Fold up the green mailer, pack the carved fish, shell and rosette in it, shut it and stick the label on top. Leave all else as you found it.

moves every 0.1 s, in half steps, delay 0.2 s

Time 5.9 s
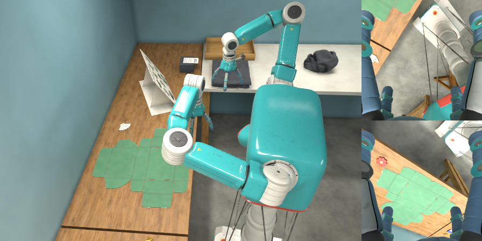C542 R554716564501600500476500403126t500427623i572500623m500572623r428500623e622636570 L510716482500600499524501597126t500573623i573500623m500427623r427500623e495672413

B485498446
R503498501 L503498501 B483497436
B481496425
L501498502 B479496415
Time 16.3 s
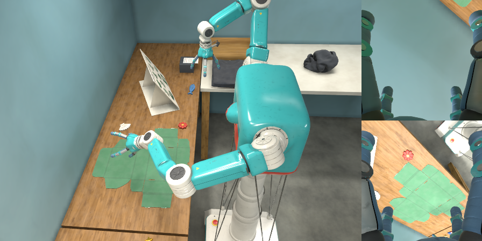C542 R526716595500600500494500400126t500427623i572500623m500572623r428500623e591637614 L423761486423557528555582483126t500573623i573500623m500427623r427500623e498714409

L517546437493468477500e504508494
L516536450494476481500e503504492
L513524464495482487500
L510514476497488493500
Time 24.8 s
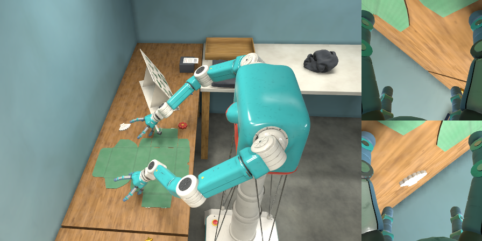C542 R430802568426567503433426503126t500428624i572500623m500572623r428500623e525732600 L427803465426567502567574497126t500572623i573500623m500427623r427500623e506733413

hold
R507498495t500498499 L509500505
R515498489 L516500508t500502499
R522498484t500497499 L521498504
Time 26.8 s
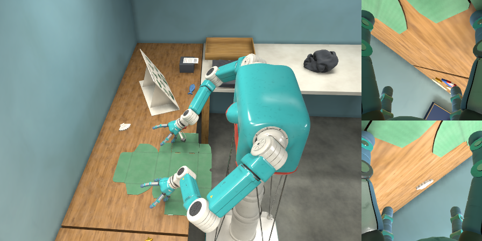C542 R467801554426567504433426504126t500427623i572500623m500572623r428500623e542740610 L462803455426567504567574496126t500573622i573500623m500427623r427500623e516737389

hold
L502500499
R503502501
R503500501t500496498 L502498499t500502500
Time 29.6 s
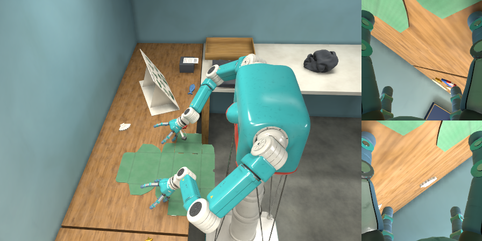C542 R466801558426567505433426505126t500429624i572500623m500572623r428500623e542739612 L460803455426568504567574495126t500571624i573500623m500427623r427500623e516737389

hold
R506500493t500497499 L508502503
R514500488 L516502506t500504499
R520500481t500496499 L523502503t500505498e504504498
R520502476t500496498 L526500496
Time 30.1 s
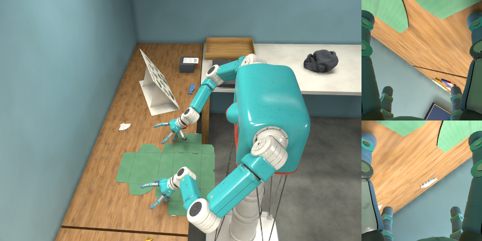C542 R467801557426567505433426505126t500429624i572500623m500572623r428500623e543740612 L461803455426568504567574495126t500570624i573500623m500427623r427500623e517738389

R513502484t500495498 L517500495t500507497
R508500492500498500500 L507502497500498500500t500507497
R503500497t500494497 Lt500507497
Rt500494497 Lt500508497
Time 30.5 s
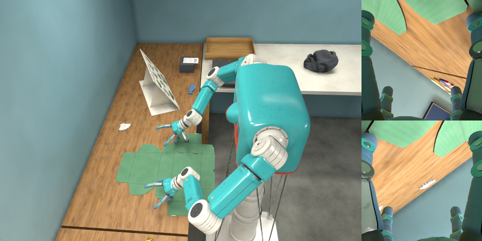C542 R470801554426567505433426504126t500430624i572500623m500572623r428500623e543741611 L465803455426567504567574495126t500570624i573500623m500427623r427500623e517738388

R502500499 L504500498
R502490499t500494498 L502490499t500508496
R501478502e492484508 L499480498t500508496
R490474513t500498500 L487476499t500503498
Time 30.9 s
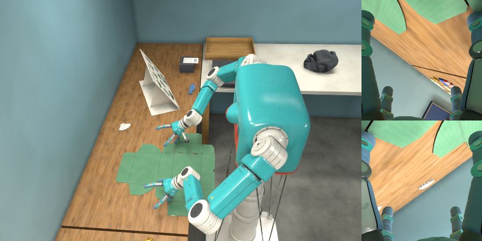C542 R470801553426567504433426504126t500425622i572500623m500572623r428500623e543741611 L465803455427568504568574495126t500574623i573500623m500427623r427500623e517738388

R483480522t500503501 L478480498501502502500t500497502
R485494521500502500500t500504502 L480494498500502500500t500495503
R490504513 L486504497
R496506506 L495504498
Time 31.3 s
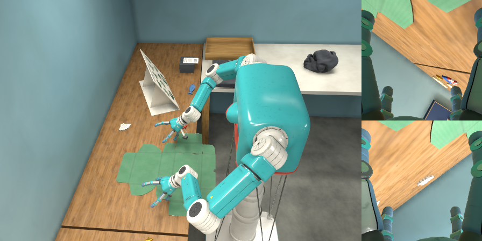C542 R467798557426567505433426504126t500425622i572500623m500572623r428500623e542737613 L461800454426568504567574495126t500575622i573500623m500427623r427500623e516735387

Rt500501500 L500500500t500499500
hold
hold
R504502498 L504504500
R506508498 L506510500
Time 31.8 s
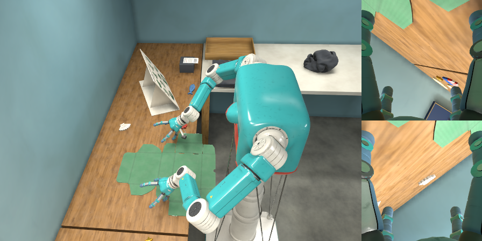C542 R466799558426567505433426505126t500427623i572500623m500572623r428500623e542738613 L460801454426568504567574495126t500573623i573500623m500427623r427500623e516735388

R506512498 L506512500
R504512498 L506510500
R504506498 L504504500
hold
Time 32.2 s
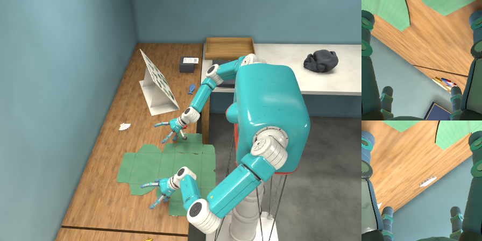C542 R467801557426567505433426504126t500427623i572500623m500572623r428500623e543739612 L461803454426568504567574495126t500573623i573500623m500427623r427500623e517737388

hold
R507500495 L509502505
R513502490t500498499 L516502506t500503499e502504504
R516502482t500497499 L519502503e503504501
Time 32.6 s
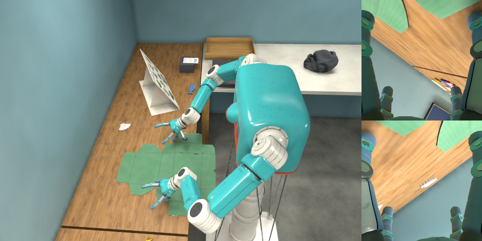C542 R467801557426567505433426504126t500429624i572500623m500572623r428500623e543739612 L462803455427568504568573494126t500570624i573500623m500427623r427500623e517737388

R513502479 L515500500t500506498e506504498
R507500486498500501500t500495498 L510500498t500507498e504504498
Rt500494498 Lt500507497e502502499
R504502498t500494498 L503502497t500507497
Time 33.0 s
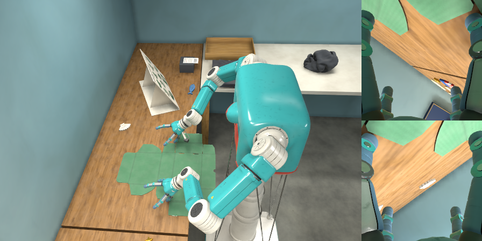C542 R470802554426567505433426504126t500430624i572500623m500572623r428500623e543741610 L464803455426568504567574495126t500569625i573500623m500427623r427500623e517738388

Rt500493498 Lt500508496
R504500498t500500499i496500500m500496500r504500500 L503500497t500501498i496500500m500504500r504500500
R500486500500500500500t500501499i495500500m500495500r505500500 L501484497t500491499i488500500m500512500r512500500
R497470499502498499500t500502499 L503468497502498499500t500489500i488500500m500512500r512500500
R500466489503492492500t500504500i496500500m500496500r504500500 L518466501506496500500t500489500i489500499m500511499r511500499
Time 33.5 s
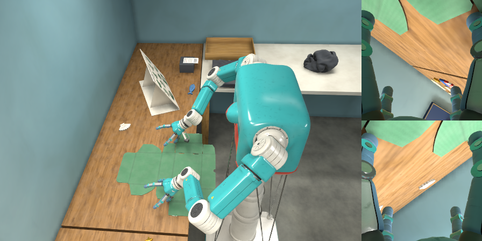C542 R470801554426567504433426505126t500430624i570500624m500570624r430500624e543741611 L465803455427568504568573495126t500570623i570500623m500430623r430500623e517737388

R510480476506484482500i497500500m500497500r503500500 L542476508510496498500t500493500i489500500m500511500r511500500e508502488
R517496458511472469500t500503500e453464491 L575490514516492496500t500495500i489500500m500511500r511500500e521518489
R526510442514462460500t500505501i490500502m500490502r510500502e440460475 L601500519521490493500t500495500i488500500m500512500r512500500e539536490
R529516434516458454500t500501500i499500500m500499500r501500500 L613506522523488493500t500494500i488500500m500512500r512500500e550546494
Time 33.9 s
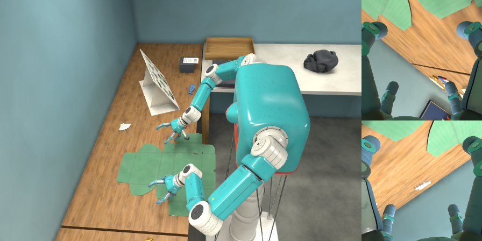C542 R471797550433574500426433495117t500434624i565500624m500565624r435500624e537735611 L471798456427569506569573501098t500557623i555500623m500445623r445500623e520738385

R532520430516456450500t500505501i491500501m500491501r509500501 L618510524525488492500t500493500i488500500m500512500r512500500e556552498
R533520428516456450500t500513501i481500501m500481501r519500501 L619510526525488492500t500492500i495500500m500505500r505500500e561552501
R531522429517458452500t500498499i504500499m500504499r496500499 L619510526525488492500t500491500i495500500m500505500r505500500e567552505
R528522432516460454500t500494498 L617512527525488492500t500491500i496500500m500504500r504500500e572550507
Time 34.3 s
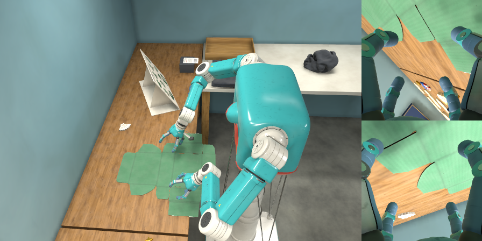C542 R478802535464593493415464462106t500439625i558500625m500558625r442500625e522728600 L496800461431571513572566520077t500550623i541500623m500459623r459500623e532749384

R525520440512466460500 L614516530525488492500t500500499i497500500m500503500r503500500e574550512
R518518454508476473500 L609522539521490493500t500491498i484500496m500516496r516500496e572550526
R510518468505486485500 L599530550517492495500t500496500i499500500m500501500r501500500e568548539
R506516478 L579538554514494496500t500496500e558540545
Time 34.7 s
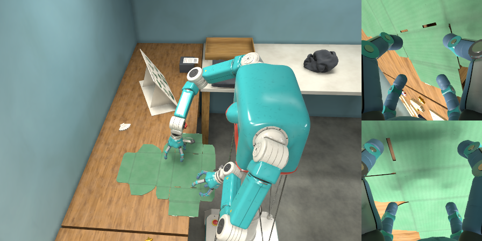C542 R484807521496600498423495437113t500436623i563500624m500563624r437500624e514728582 L522803468434573520573556539066t500542623i537500623m500463623r463500623e548760387

R502514484 L558544550511496495500t500499501e544530544
R501508491 L533548538507498497500e528520536
L515548526e516514528
L505528513e507506517
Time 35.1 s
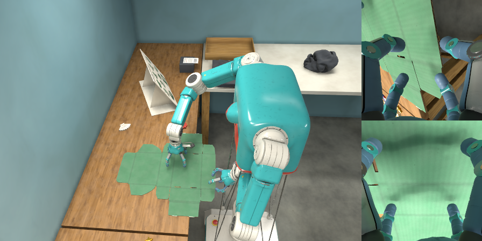C542 R485811516500600499425500434115t500436623i564500624m500564624r436500624e514730577 L538812479436572524573549547060t500537623i536500623m500464623r464500623e558767396

L502508504e500502504
hold
hold
hold
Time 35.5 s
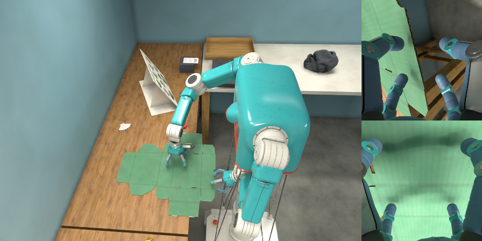C542 R485811516500600499425499434115t500436623i564500624m500564624r436500623e514730577 L539818482435572525573549547060t500536623i537500623m500463623r463500623e559768398

hold
hold
L499498498
hold
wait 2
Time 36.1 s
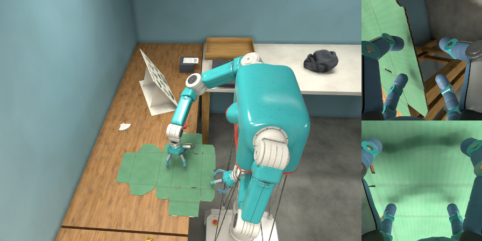C542 R485811516500600499425499434115t500436623i564500624m500564624r436500623e514730577 L539818481436572525573549547060t500536623i537500623m500463623r463500623e559768398

R502506499 L486498502
R502514499 L470498502
R499518498 L466498501
R499516498 L468492500499498498500
R502518499 L478478498498494496500e484496504
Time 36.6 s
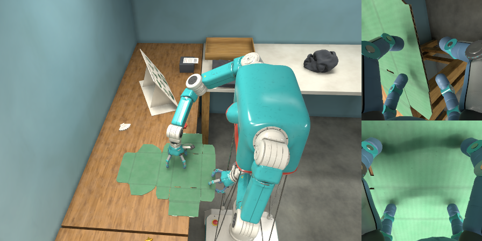C542 R485813516500600499425500434115t500436623i564500624m500564623r436500623e514731576 L534818482436572525573549547060t500536623i537500623m500463623r463500623e556767398

R502524499 L485464500498488494500e489500509
R502526499 L481456501498482490500e495504519
L474452500496476484500e496506526
Rm500502499 L468454500496476480500
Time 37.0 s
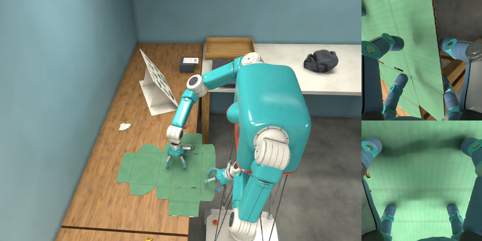C542 R485814516500600499425499434114t500435623i564500623m500563623r435500623e514732576 L530813482437575519572547551060t500536623i537500623m500463623r462500623e554767400

Rt500501501 L463458500495478478500r504500499
L455466501495482472500
L451476503495486467500r505500499
Rr502500501 L447484503497492467500r506500499
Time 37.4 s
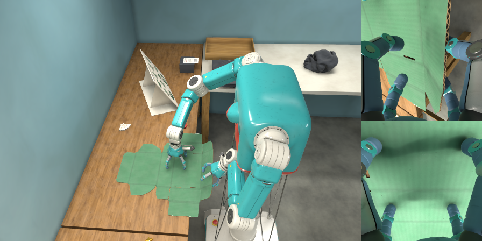C542 R485814516500600499425499434116t500435623i564500623m500564623r435500623e514732575 L524804481447585507568538562061t500538623i537500623m500463623r460500624e551768407

Rm500501501 L443490504498494468500
L441498503497496471500t500497499r506500499e456488525
L443506504497498473500r506500499
Rt500502500 L447512503498500475500r506500499
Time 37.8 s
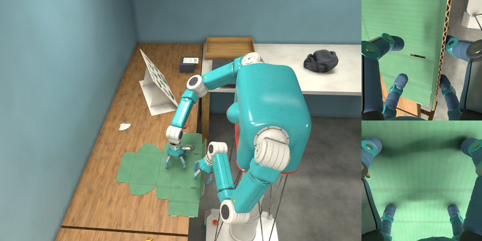C542 R485814516500600499425499434116t500435623i564500623m500565623r435500623e514732575 L514802482469595502572522566062t500538623i537500623m500463623r462500623e544766413

Rr503500501 L455516501499500477500t500497500
Rm500501500 L461518501499500481500
R503524501502500499500 L466516501498500486500r506500499
Rt500503501 L477510501r507500499
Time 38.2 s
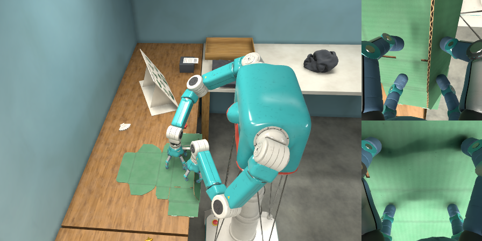C542 R485814516500600498425499434116t500435623i564500623m500564623r435500623e514732575 L505805482488599500575509566060t500536623i537500623m500463623r462500623e538764417

L487504499501500497500t500499500
hold
Ri501500501r504500501
Rr504500502 L499500498499500503500
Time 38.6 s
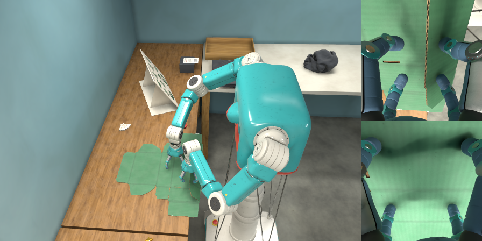C542 R485814516500600499425499434116t500435623i564500623m500564623r435500623e514732575 L503806483494600500575505566059t500536623i537500623m500463623r462500623e537763419

L506494498500500506500t500501500r507500500
Rt500504501 L523482497501500508500r507500500
L535472496500500511500
Rt500503501r505500502 L542468496
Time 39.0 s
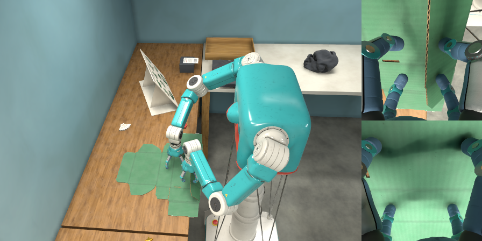C542 R484814516500600499425499434116t500435623i564500623m500565623r435500623e514732575 L504805482491600500575507566059t500536623i537500623m500463623r464500623e538764417

L542466496
L532458498499500498500r502500499e503500501
Rr505500501 L521452498500500494500r500500499e492496508
Rm500499500 L510468498r498500500
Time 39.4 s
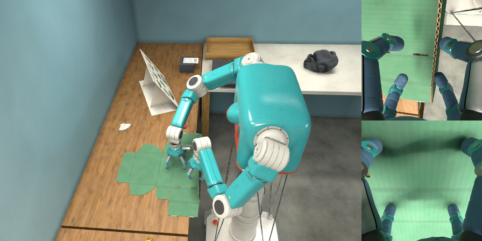C542 R484814516500600499425499434115t500436623i564500623m500565623r435500623e514732575 L513797482487599500575509566060t500536623i537500623m500463623r468500623e541765416

Lr495500500
hold
hold
Rr506500502
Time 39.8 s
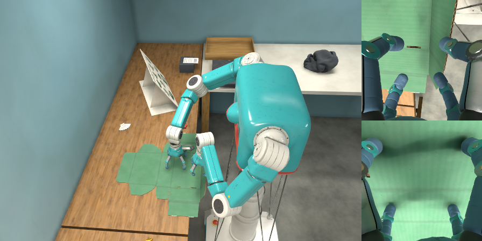C542 R484814516500600499425500434116t500436623i564500623m500565623r435500623e514732575 L516792481490599500575508566060t500536623i537500623m500463623r466500623e540765417

hold
L494500502
hold
hold
hold
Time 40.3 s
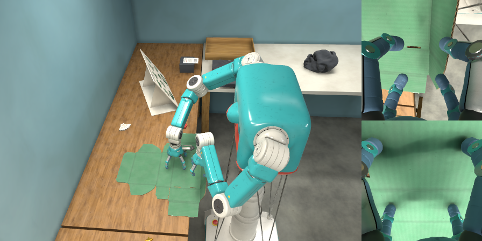C542 R484814516500600499425500434116t500436623i564500623m500565623r435500623e514732575 L515792482490599500575508566060t500536623i537500623m500463623r464500623e540765418

R504510500m500498501r507500502 L479494485508490494500t500499500i498500500m500502500r501500500e493496477
R508498499 L462488470520480490500t500491498i486500496m500514496r513500497e486490456
R520490496t500502500m500499500 L455484465523476488500t500497500i496500500m500504500r503500501e487486449
R535484490500502500500t500500499 L460482467521474489500t500492498i488500497m500512497r511500498e490484450
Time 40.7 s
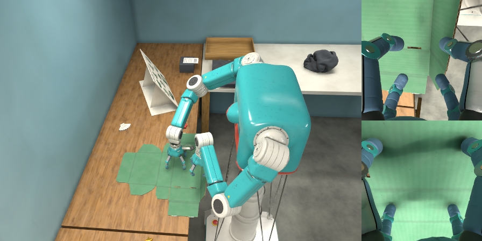C542 R485814516500600499425500434114t500437624i565500624m500564623r436500623e514731576 L512791480492600504571503570058t500536623i536500623m500464623r464500623e539764413

R555486486t500498500i499500500m500501500r499500500 L463482468521474489500t500483494i477500491m500523491r523500491e490482450
R568494480t500498500m500501500r496500499 L460484467523476488500t500501501i503500501m500497501r498500501e494484450
R564500482r495500499 L458486466522476486500e503490460
R555502486r496500499 L460486467521476487500
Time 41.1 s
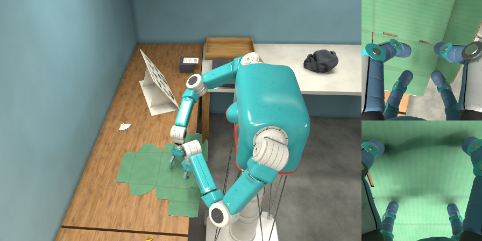C542 R494812513500600499424500435114t500437623i565500624m500564623r440500625e515732578 L503788473499598520556484581025t500522619i517500618m500483618r482500618e536760402

R536506494i500500499 L463486468521476489500
R518510497 L463488468523476488500
R508510499 L464494472522478486500
R504506498499500503500 L468502476524480486500
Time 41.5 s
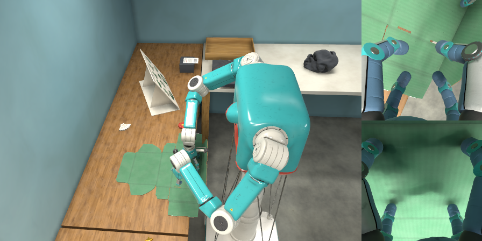C542 R504813511500600499424500435115t500436624i564500623m500564623r436500624e517735578 L494785466503593537537465586049t500531623i531500623m500469623r469500623e539760397

R504502500500500511500 L473506481524482484500
R504500500502500516500 L475508482524482484500
R504500500501500519500 L475508482525482483500
R504500500501500523500 L475508482525482483500
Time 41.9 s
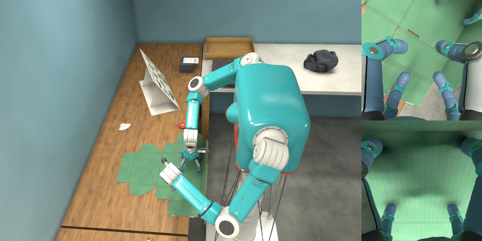C542 R504814510495600500424496435115t500436623i564500623m500564623r436500623e517735578 L487786461507584554519446582050t500532623i531500623m500469623r469500623e542761396

R507500501502500525500i500500501 L475508482524482484500
R505500502502500525500 L475508482524482484500
R505500502502500525500 L475510482524482484500
R504500500503500527500t500500499 L475510482525482483500
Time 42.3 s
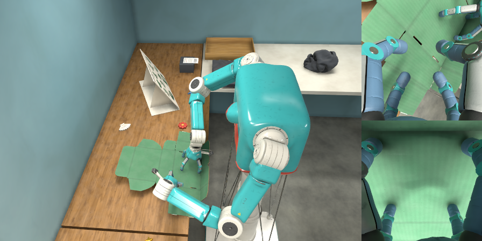C542 R505813510479598501426484435115t500436623i564500623m500564623r436500623e519737578 L481788458509571570500430571050t500532623i531500623m500469623r469500623e543762397

R504500500503500527500 L475508482526482485500
R504500500502500525500r501500499 L475508482524482484500
L475510482524482484500
R500500500502500506500t500500501 L476510484524482484500
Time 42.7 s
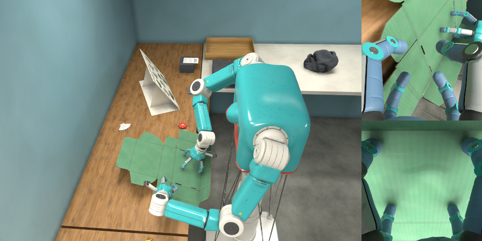C542 R506813510461592502430471434115t500436623i564500623m500564623r435500623e520740577 L475790454506555583481419555050t500532623i531500623m500469623r469500623e543763399

L479512487522484486500
Rr500500501 L484516492517488489500
L492526501510492494500
L497534508
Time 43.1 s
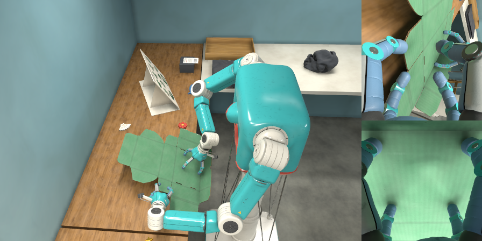C542 R506813510457590502432469434115t500436623i564500623m500564623r437500622e521740577 L470793451501539592465414537050t500532623i531500623m500469623r469500623e541762401

L501536513
L502534514
Ri499500500 L502520510
L501506502499500498500
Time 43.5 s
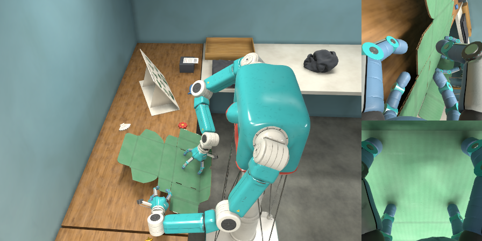C542 R506813510457590502432469434115t500436623i564500623m500564623r436500623e521740577 L470800453499537593462414534050t500532623i531500623m500469623r469500623e540763404

hold
Ri499500500 L500498500500500500500
Rt500500499
L501496502t500496500i496500500m500504500r504500500
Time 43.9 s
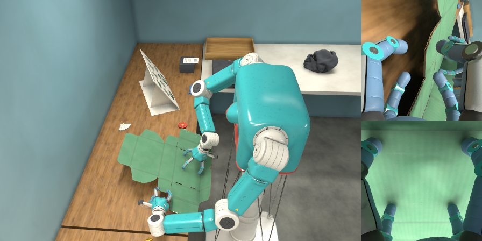C542 R506813510457590502431469434115t500436623i564500623m500564623r436500623e521740577 L469802454499537593462414534050t500532623i531500623m500469623r469500623e539762405

Ri499500500 L504498516t500495500r505500500
L509500533501500502500t500495500i495500500m500505500r505500500
Rt500500501 L510502539t500495500i495500500m500505500r505500500
L508502534501502502500t500495500i496500500m500504500r505500500
L504500520t500495500i495500500m500505500r505500500
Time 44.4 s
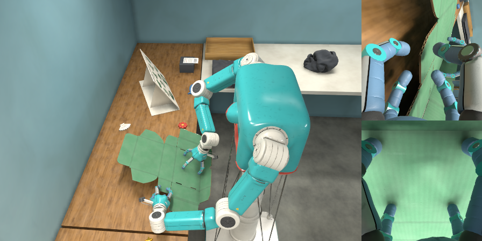C542 R506813510457590502432469434115t500436623i565500623m500564623r436500623e521740577 L471803460499536593463414533039t500526623i527500623m500473623r474500623e541764408

L501498508t500495500i495500500m500505500r505500500
Lt500495500i495500500m500505500r505500500
Lt500495500i495500500m500505500r505500500
Lt500495500i495500500m500505500r505500500
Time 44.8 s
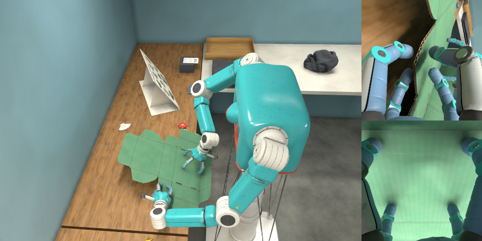C542 R506813510457590502431469434115t500436623i564500623m500564623r436500623e521740577 L471803463500536593463413534027t500520623i521500623m500479623r480500623e541764409

Lt500495500i495500500m500505500r506500500
Lt500495500i495500500m500505500r506500500
Ri499500501 Lt500495500i495500500m500505500r506500500
Lt500495500i495500500m500505500r506500500
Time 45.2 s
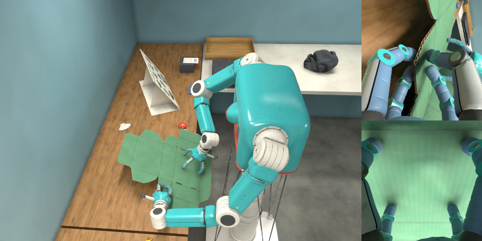C542 R506813510457590502431469434115t500436623i564500623m500564623r436500623e521740577 L471803463500536593463413534016t500513623i516500623m500484623r486500624e541764409

Lt500495500i495500500m500505500r506500500
Lt500499500i495500500m500506500r506500500
Rt500500499 Lt500498499i498500499m500503499r503500499
Lt500488493i483500490m500517490r517500489
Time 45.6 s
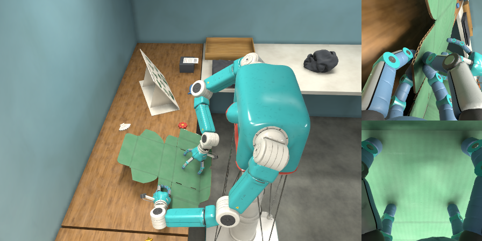C542 R506813510457590502431469434115t500436623i564500623m500564623r436500623e521740577 L471803462500536593463413534008t500510624i512500624m500488624r490500625e541764409

Lt500479485i471500477m500529477r530500475
L503496501t500475481i465500468m500535468r537500465
Rt500500501 L504498500t500478482i466500470m500533470
Ri499500500 Li467500471m500531472
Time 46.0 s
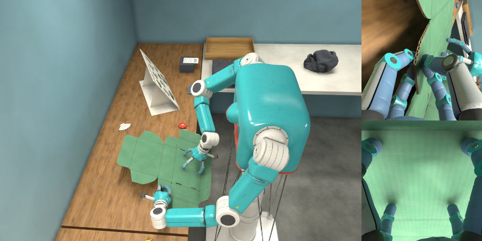C542 R506812510457590501432469434115t500436623i564500623m500564623r436500623e521740577 L472802463500536593463413533001t500506621i509500622m500492622r492500624e541764409

L501500497i468500472m500531473r535500467
Lt500479484
hold
L502496499494498502500r536500466
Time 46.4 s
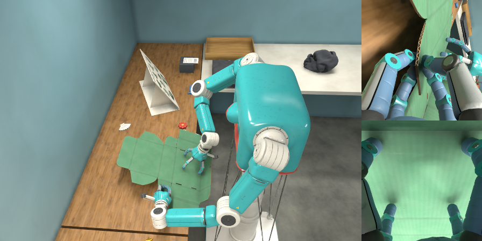C542 R506812510457590502431469434115t500436623i564500623m500564623r436500623e521740577 L472802463500536593463413533000t500505621i509500622m500492622r492500623e541764409

L507484501482498503500
L513472505471498503500
L515468509467498503500
R497502503500500500500 L515472511467500505500
